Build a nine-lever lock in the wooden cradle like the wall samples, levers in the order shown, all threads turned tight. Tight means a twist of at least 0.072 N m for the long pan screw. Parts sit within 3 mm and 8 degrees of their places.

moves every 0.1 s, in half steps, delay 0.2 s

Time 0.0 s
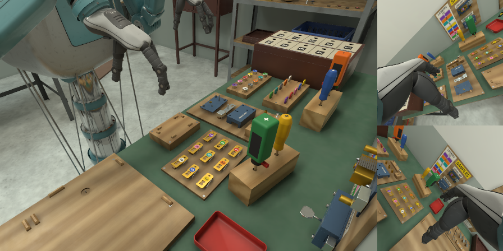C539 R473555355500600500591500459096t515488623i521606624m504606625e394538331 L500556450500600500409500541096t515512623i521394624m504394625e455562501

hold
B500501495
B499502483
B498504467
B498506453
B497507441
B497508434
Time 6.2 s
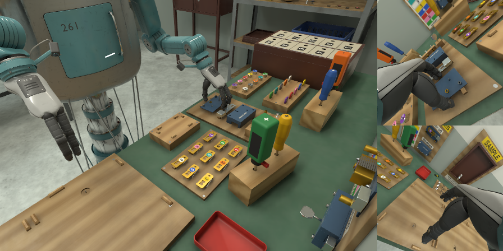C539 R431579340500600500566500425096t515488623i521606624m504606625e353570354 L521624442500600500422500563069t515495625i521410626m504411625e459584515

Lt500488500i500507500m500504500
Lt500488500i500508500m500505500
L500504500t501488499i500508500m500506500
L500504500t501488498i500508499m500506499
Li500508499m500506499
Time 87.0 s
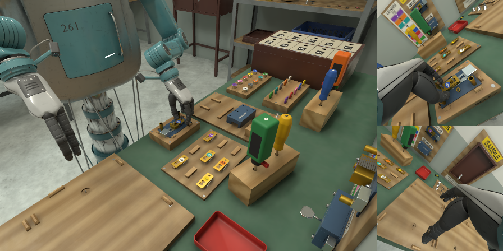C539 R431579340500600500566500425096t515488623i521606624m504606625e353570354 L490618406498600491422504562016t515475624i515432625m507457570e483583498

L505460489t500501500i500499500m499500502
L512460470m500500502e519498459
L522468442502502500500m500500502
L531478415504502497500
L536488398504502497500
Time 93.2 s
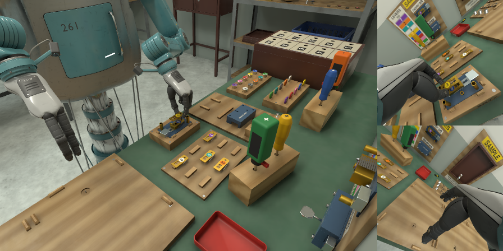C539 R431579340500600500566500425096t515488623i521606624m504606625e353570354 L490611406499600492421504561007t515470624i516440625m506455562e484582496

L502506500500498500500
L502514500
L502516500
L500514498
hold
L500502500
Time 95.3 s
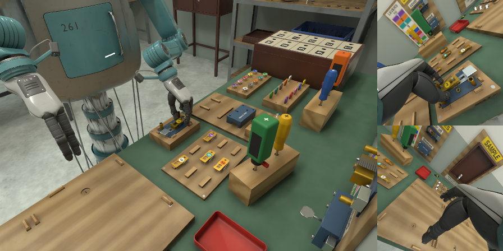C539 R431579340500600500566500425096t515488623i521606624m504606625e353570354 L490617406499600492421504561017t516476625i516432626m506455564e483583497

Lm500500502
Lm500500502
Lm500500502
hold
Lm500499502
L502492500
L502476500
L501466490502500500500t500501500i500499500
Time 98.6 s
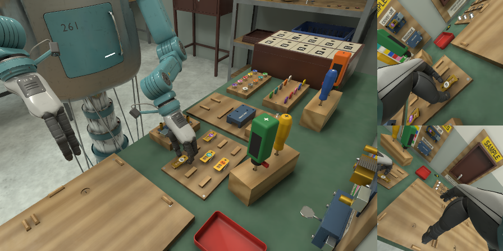C539 R431579340500600500566500425096t515488623i521606624m504606625e353570354 L492624368504600496430505571017t515476624i515431626m507456575e482580461

Lt500494500i500506500
Lt500495500i500506500
Lt500497500i500502500
Lt501493498i501506498m500500499
Lt501488496i502512496m500500497
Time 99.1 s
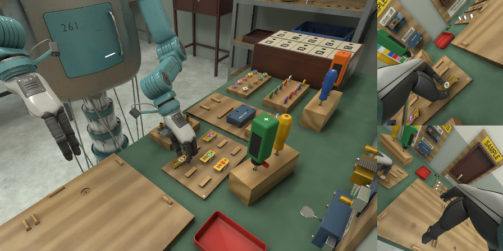C539 R431579340500600500566500425096t515488623i521606624m504606625e353570354 L492624368503600496430505571009t515472625i515438626m507456575e482580461

Lt502483494i503516494
Lm500500497
Lt502483495i503516494m500500497
Lm500500497
Lm500500497
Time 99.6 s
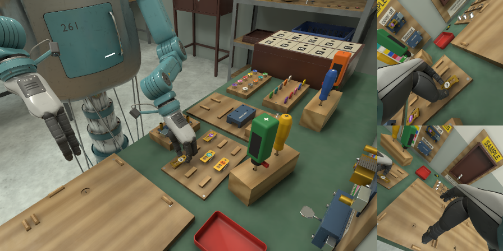C539 R431579340500600500566500425096t515488623i521606624m504606625e353570354 L492624368503600496430505571007t515470624i516439625m507456571e482580461

hold
L500492502m500500497
L501474504500498500500
L499454520498496502500
L496442547498494502500m500500497
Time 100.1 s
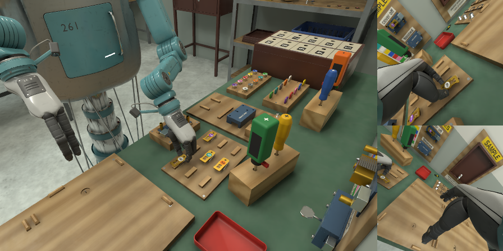C539 R431579340500600500566500425096t515488623i521606624m504606625e353570354 L493623369504600497430505571007t515470624i517440625m507456567e482580461

L494446576498492502500
L493460594497490505500e513512577
L492474602497488505500m500499498e510510589
L492486604497490505500
L493492596499492504500
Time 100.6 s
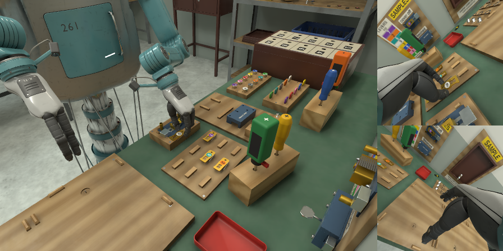C539 R431579340500600500566500425096t515488623i521606624m504606625e353570354 L491611386501600494425505566007t515470624i517440625m507456564e484582473

L493496580498492502500
L496502555
L498512531
L500514512
hold
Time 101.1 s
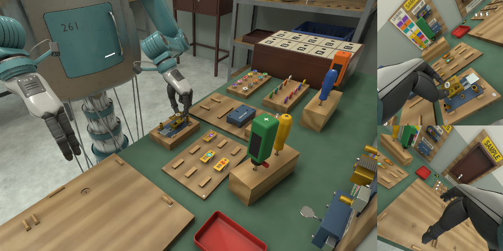C539 R431579340500600500566500425096t515488623i521606624m504606625e353570354 L490609406499600492421505561008t515470624i517440625m507455562e485583494

hold
L500502500
hold
hold
L500506500502498500500
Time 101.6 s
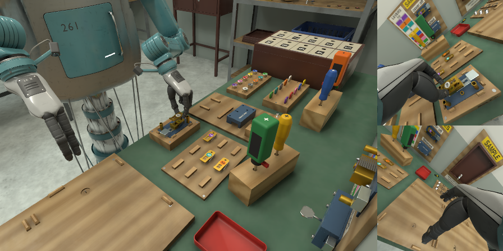C539 R431579340500600500566500425096t515488623i521606624m504606625e353570354 L490611407499600492421505561008t515470624i517440625m507455562e484582496

L500514498504496499500
L500516498502496500500
L500512500
L500508502
Lt503483495
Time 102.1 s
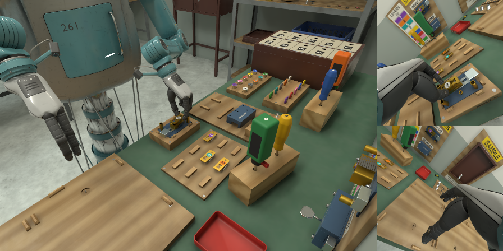C539 R431579340500600500566500425096t515488623i521606624m504606625e353570354 L490613406500600493420504559008t515470624i517440625m507455562e483583495

hold
hold
L500508500
L500514500t502487497i501512497
L500512500t501496499i500504499
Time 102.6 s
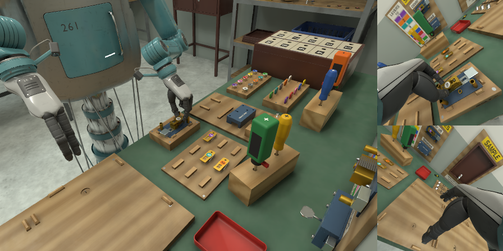C539 R431579340500600500566500425096t515488623i521606624m504606625e353570354 L490614407500600493420504559008t515470624i517440625m507455562e483583496

Lt500501500i500499500
Lt500502500
Lt500502500i501498500
Lt500502500i500498500
Lt500504500i500494500m500501502
Lt500503500i499495500m500501506
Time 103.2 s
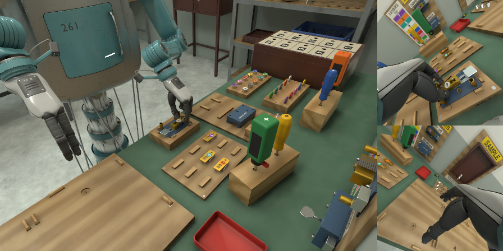C539 R431579340500600500566500425096t515488623i521606624m504606625e353570354 L490616407500600493420504559011t515472624i516437626m507455562e483583496

Lt500501500m500500507
Lm500500506
Lm499500506
Lm500500502
Lm500500502
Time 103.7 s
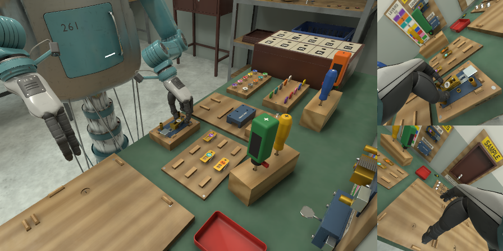C539 R431579340500600500566500425096t515488623i521606624m504606625e353570354 L490616407500600493420504559016t515475624i516432626m507456569e483583496

Lm500500502
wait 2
L500482500t499501500i499499500
L502466498
L512462482t500501500e518496471
L525466462502502500500
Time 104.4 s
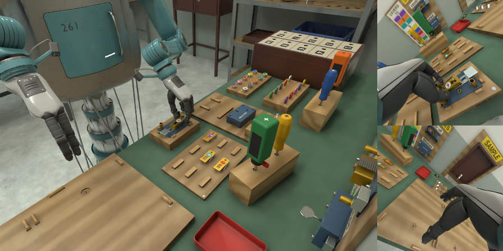C539 R431579340500600500566500425096t515488623i521606624m504606625e353570354 L490614407500600493420504559016t515475624i515431626m506456574e483583496

L540476440502504498500
L552486426504506497500
L559494417504508497500
L559500415502508498500
L555512420502506498500
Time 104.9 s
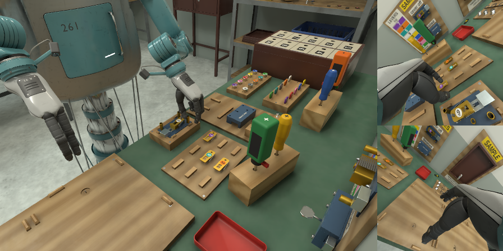C539 R431579340500600500566500425096t515488623i521606624m504606625e353570354 L499607393501600495422504562017t515476624i515431626m506456574e488582483

L552524426501506496500
L541536444e508484456
L525544464500504498500e503492475
L512542484e497500490
L503532495e494504501
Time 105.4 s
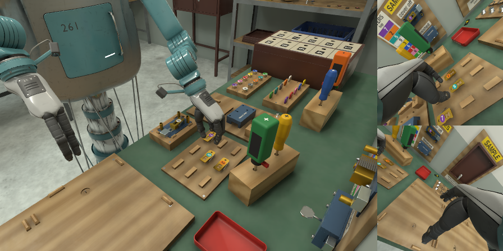C539 R431579340500600500566500425096t515488623i521606624m504606625e353570354 L512613374503600497425504566017t515476624i515431626m506456574e492577466

Le496502503
L498506500
hold
hold
hold
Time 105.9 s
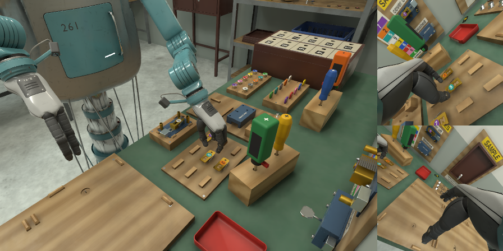C539 R431579340500600500566500425096t515488623i521606624m504606625e353570354 L513618373503600497426504567017t515476624i515431626m506456574e491577464

L500512500
L500526500500498498500
L500530500
L498524500
L500514502
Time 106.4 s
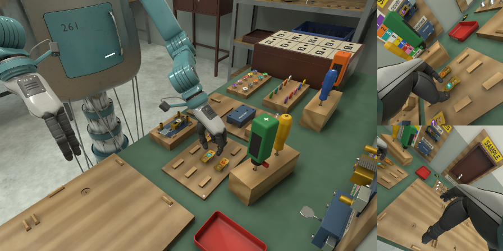C539 R431579340500600500566500425096t515488623i521606624m504606625e353570354 L513622373504600497425505566017t515476624i515431626m506456574e490577465

hold
Lt500497500i500505500
L500504500t500495500i500507500
Li500507500
Lt500495500i501507500
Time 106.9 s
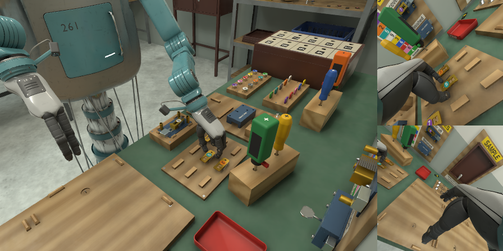C539 R431579340500600500566500425096t515488623i521606624m504606625e353570354 L513624373504600497425505566016t515475624i515433626m506456574e489578465

Lt500495500i501507500
Lt500494500
Lt501494498i501507497
Lt502488496i502512495m500500497
Lt502482494i503516493
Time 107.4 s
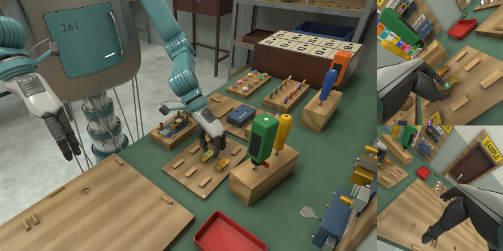C539 R431579340500600500566500425096t515488623i521606624m504606625e353570354 L513624373504600497425505566010t515473625i516440627m506456574e489578464

Li502514495m500500497
Lt502483495m500500497
Lm500500497
Lm500500497
hold
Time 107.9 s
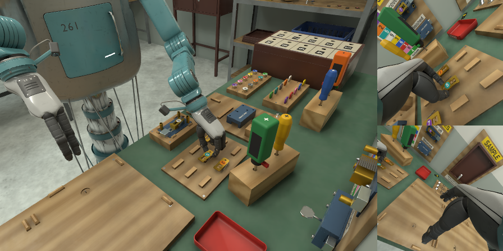C539 R431579340500600500566500425096t515488623i521606624m504606625e353570354 L513624373504600497425505566008t515472624i516441625m506456570e489578465

L502494502m500500497
L500478502
L495454509498498500500
L487436520498498502500i503515495m500500497
L473436540498498502500
L460448560498496502500e505510550
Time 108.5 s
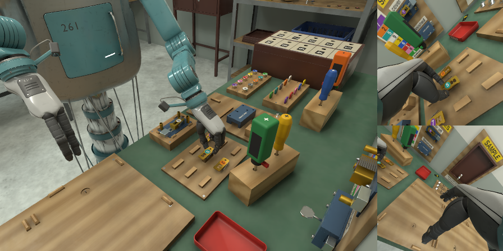C539 R431579340500600500566500425096t515488623i521606624m504606625e353570354 L512619374504600496425505566008t515472624i516441625m506456566e490578465

L448466574497496505500e497514563
L444484578497496505500e487516568
L445496580499496504500e482516571
L446502578499496504500e479512570
L451504569498496502500e481508563
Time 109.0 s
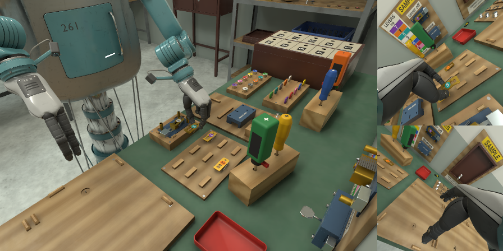C539 R431579340500600500566500425096t515488623i521606624m504606625e353570354 L502608389501600493423505563008t515471624i517441626m507456563e490580479

L459506556
L473510538500498502500
L487516520
L495516507
hold
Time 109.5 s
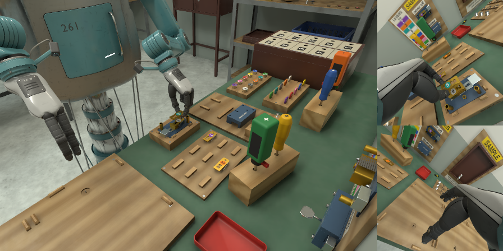C539 R431579340500600500566500425096t515488623i521606624m504606625e353570354 L491609406500600492421505561008t515471624i517441626m507456563e485582494

hold
Lt503484496m500499499
hold
L500502500
L502508500498498502500
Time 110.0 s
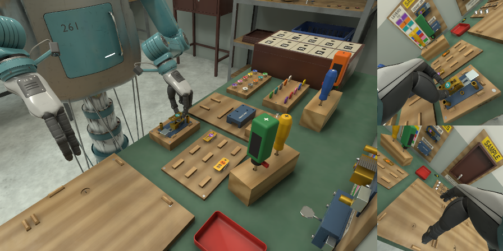C539 R431579340500600500566500425096t515488623i521606624m504606625e353570354 L490611407499600492421504561008t515471624i517441626m507455563e484583496

L502514500496494503500
L502516500
L502512500498498500500
L500508500
hold
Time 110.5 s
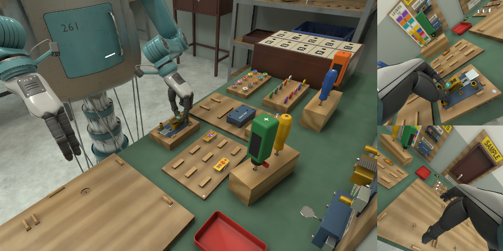C539 R431579340500600500566500425096t515488623i521606624m504606625e353570354 L490613406498600491419504559008t516471624i517441626m507455562e483583496

hold
hold
L500506500
L500510500t502488497i501512496
L500508500t501496499i500504499
Lt500501500i500499500
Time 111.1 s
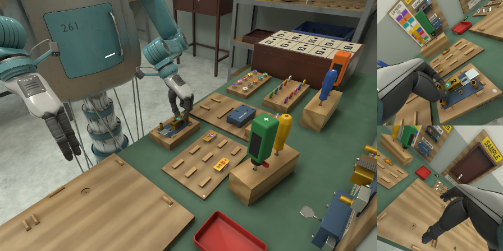C539 R431579340500600500566500425096t515488623i521606624m504606625e353570354 L490614406498599490419504559008t516471624i517441626m507455562e483583497

Lt500501500i500499500
Lt500502500i500498500
Lt500502500i500498500
Lt500505500i500493500m500500502
Lm500503504
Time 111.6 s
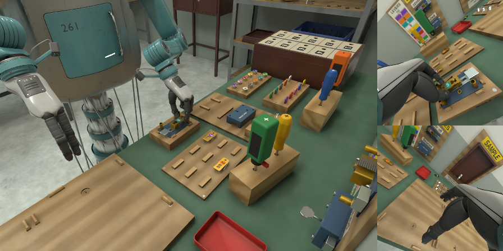C539 R431579340500600500566500425096t515488623i521606624m504606625e353570354 L490615406498599490419504559011t516473624i517438626m507455562e483583497

Lt500502500i499495499m500502507
Lt500498500m500502508
Lm500500506
Lm500500502
Lm500500502
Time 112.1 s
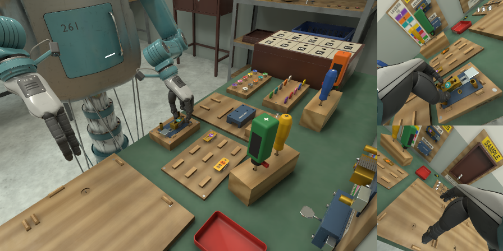C539 R431579340500600500566500425096t515488623i521606624m504606625e353570354 L490615406498599490419504559017t516477624i516432625m507457569e483583497

Lm500500502
hold
Lm500499502
L500492500t499501500i499499500
L500476500
L509468489
L524468468
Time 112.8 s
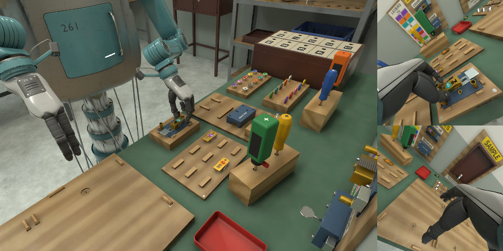C539 R431579340500600500566500425096t515488623i521606624m504606625e353570354 L490614407498599490419504559016t515475624i515431625m507457574e483583497

L541476448502502498500
L553486432504504497500e533488431
L560492423504506497500
L561494419503506495500
L561498419503506495500
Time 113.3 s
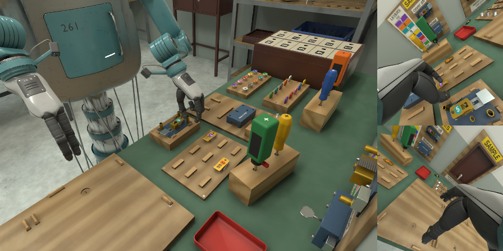C539 R431579340500600500566500425096t515488623i521606624m504606625e353570354 L500608395499600492420504560017t515475624i515430625m507457574e487582486

L561502419503506495500
L562510421503506495500
L560518425504506497500
L550528437502506498500
L536538455
